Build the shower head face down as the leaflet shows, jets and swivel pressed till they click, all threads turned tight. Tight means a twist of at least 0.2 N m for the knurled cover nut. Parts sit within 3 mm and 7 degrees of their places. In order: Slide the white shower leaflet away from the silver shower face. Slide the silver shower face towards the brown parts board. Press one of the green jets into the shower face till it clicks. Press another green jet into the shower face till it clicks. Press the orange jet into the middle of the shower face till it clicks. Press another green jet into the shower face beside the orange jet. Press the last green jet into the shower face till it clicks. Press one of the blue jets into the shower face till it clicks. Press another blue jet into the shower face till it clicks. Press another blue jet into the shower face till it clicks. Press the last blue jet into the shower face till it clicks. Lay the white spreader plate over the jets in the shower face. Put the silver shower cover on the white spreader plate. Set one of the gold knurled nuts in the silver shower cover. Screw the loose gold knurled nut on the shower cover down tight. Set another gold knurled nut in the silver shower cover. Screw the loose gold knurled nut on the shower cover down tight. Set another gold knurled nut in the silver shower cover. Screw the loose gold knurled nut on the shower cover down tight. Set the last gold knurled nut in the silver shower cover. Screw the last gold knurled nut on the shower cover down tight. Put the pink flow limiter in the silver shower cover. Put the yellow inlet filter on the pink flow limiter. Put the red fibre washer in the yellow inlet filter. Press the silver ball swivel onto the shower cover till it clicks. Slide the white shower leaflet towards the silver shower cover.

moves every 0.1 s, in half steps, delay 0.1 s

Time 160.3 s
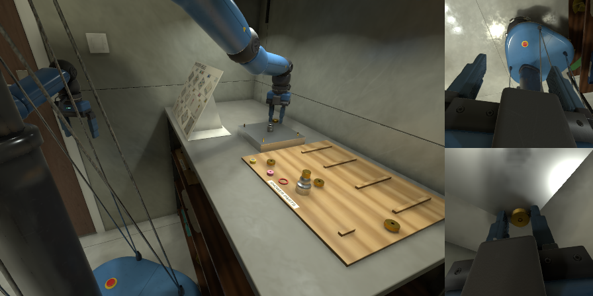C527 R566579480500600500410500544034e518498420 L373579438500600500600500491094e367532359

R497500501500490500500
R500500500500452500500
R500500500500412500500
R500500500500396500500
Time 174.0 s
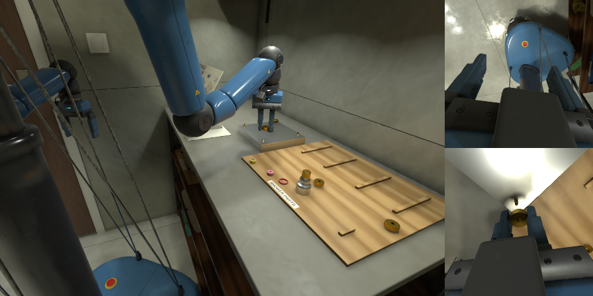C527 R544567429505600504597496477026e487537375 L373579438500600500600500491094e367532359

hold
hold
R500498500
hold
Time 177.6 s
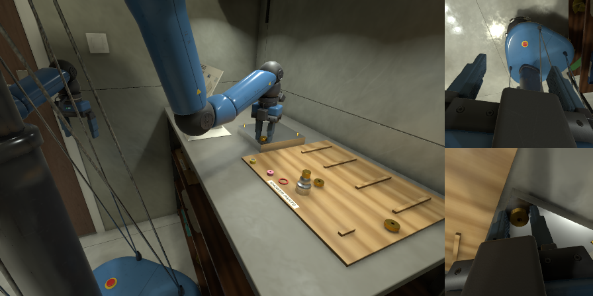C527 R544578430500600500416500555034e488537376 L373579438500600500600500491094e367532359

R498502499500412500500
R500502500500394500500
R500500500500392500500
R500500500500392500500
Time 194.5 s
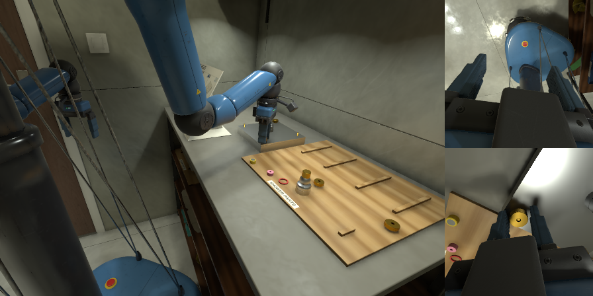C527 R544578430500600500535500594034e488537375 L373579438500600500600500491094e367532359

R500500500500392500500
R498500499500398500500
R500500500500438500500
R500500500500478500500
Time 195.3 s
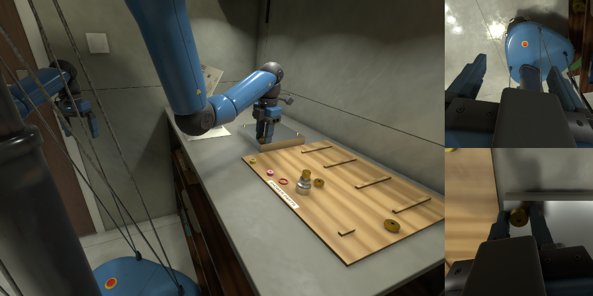C527 R544579430500600500447500585034e488537376 L373579438500600500600500491094e367532359

hold
R500500500
R500500500500508500500
R500500500500546500500
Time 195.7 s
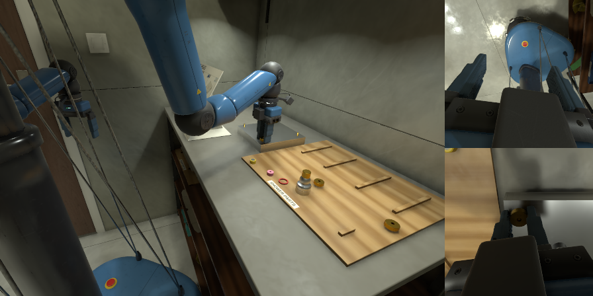C527 R544578430500600500449500586026e488537376 L373579438500600500600500491094e367532359

R500500500500586500500
R500500500500604500500
R500500500500608500500
R500500500500610500500
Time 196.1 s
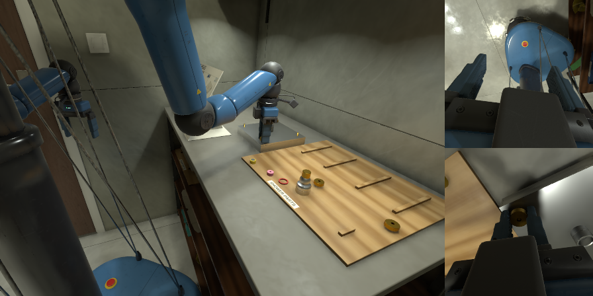C527 R544578430500600500500500600026e488537376 L373579438500600500600500491094e367532359

R500500500500610500500
R499500502500608500500
R499500502500608500500
R499500502500610500500
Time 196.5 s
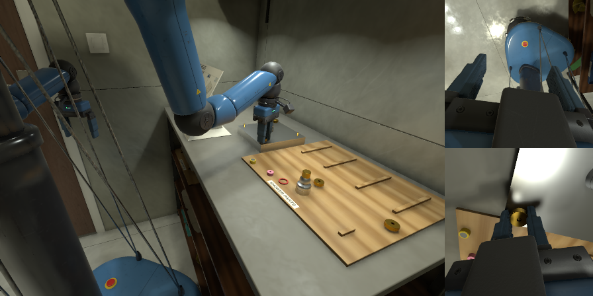C527 R544578430500600500574500567026e488537375 L373579438500600500600500491094e367532359

R501500503500610500500
R501500503500608500500
R501500503500608500500
R502500501500610500500
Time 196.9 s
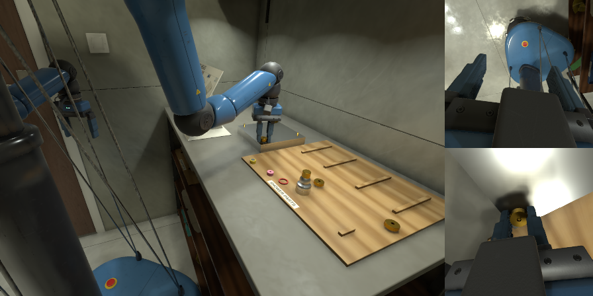C527 R543578430500600500599500490026e487537375 L373579438500600500600500491094e367532359

R502500501500610500500
R502500501500608500500
R503500502500608500500
R503500502500610500500
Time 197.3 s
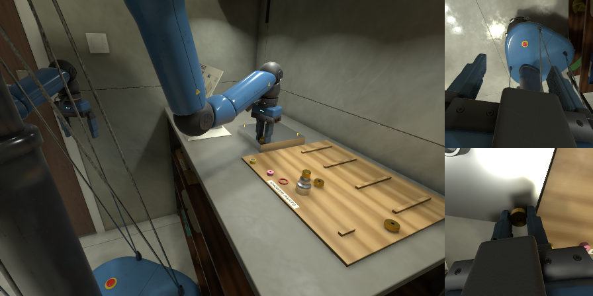C527 R543578430500600500559500419026e487537375 L373579438500600500600500491094e367532359

R503500502500610500500
R503500502500608500500
R503498499500608500500
R503498499500610500500
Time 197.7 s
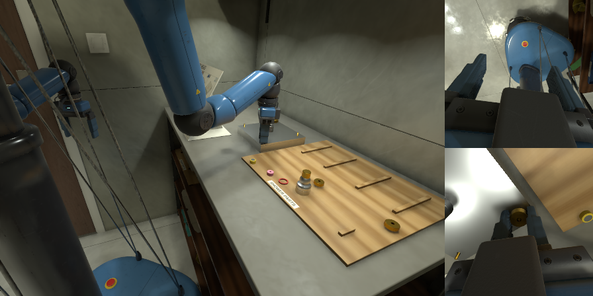C527 R543579430500600500470500405026e487537375 L373579438500600500600500491094e367532359

R503498499500610500500
R503498499500608500500
R503498499500608500500
R503498499500610500500
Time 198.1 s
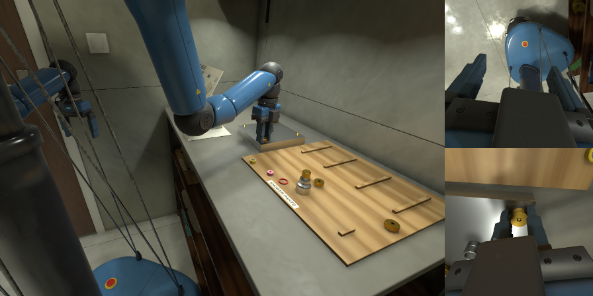C527 R543579430500600500409500458026e487537375 L373579438500600500600500491094e367532359

R501498498500610500500
R501498498500608500500
R501498498500602500510
R501498498500564500509
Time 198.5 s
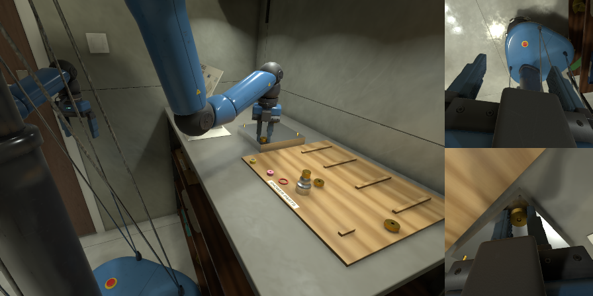C527 R544579430500600500408500539026e487537375 L373579438500600500600500491094e367532359

hold
hold
R500500500500492500500
R500500500500454500500
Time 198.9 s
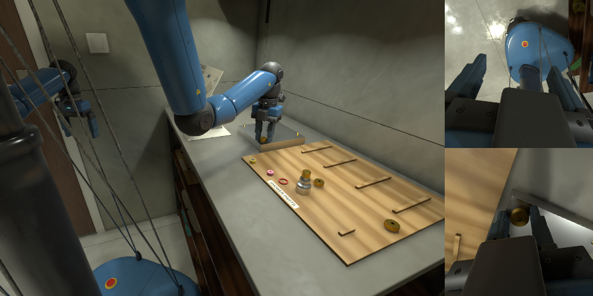C527 R544578430500600500417500555035e487537375 L373579438500600500600500491094e367532359

R500500500500412500500
R500500500500394500500
R498500499500392500500
R498498499500392500500
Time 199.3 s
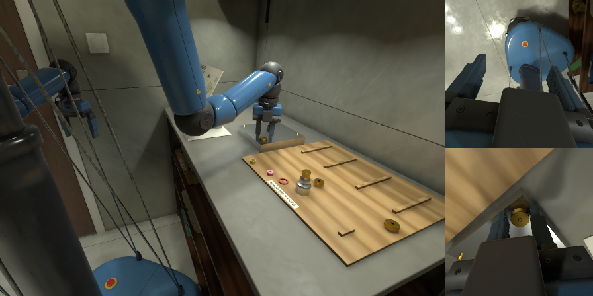C527 R544579430500600500400500503035e487537375 L373579438500600500600500491094e367532359

R500498500500390500500
R500500500500390500500
R500500500500392500500
R500500500500392500500
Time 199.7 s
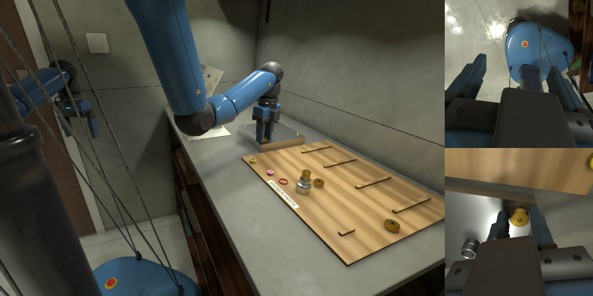C527 R544578430500600500431500428035e487537375 L373579438500600500600500491094e367532359

R500500500500392500500
R500500500500392500500
R500500500500390500500
R500500500500390500500
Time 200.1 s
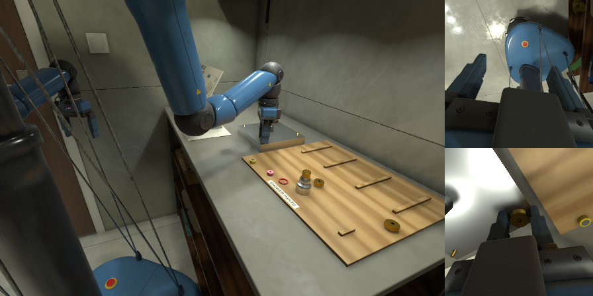C527 R544578430500600500507500400035e488537375 L373579438500600500600500491094e367532359

R500498500500392500500
R500498500500392500500
R500500500500392500500
R500500500500392500500
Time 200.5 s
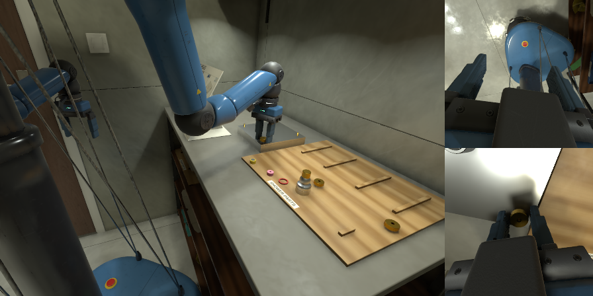C527 R544578430500600500579500438035e488537376 L373579438500600500600500491094e367532359

R500500500500390500500
R498500499501390498500
R498500499501392498500
R500500500500392500500
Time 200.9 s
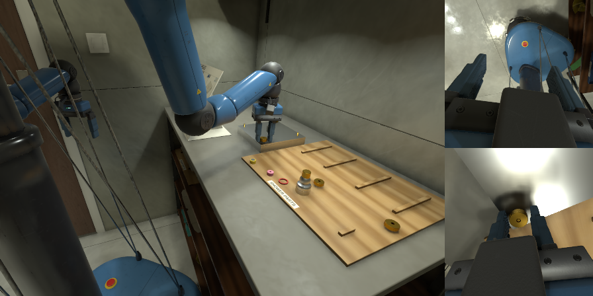C527 R544578430500600500598500517035e488537375 L373579438500600500600500491094e367532359

R502498501500390500500
R500498500500390500500
R500500500500392500500
R500500500500392500500
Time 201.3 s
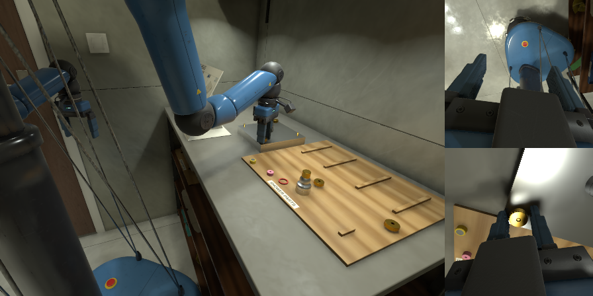C527 R544578430500600500544500590035e488537376 L373579438500600500600500491094e367532359

R500500500500398500500
R498500499500438500500
R500500500501480498500
hold
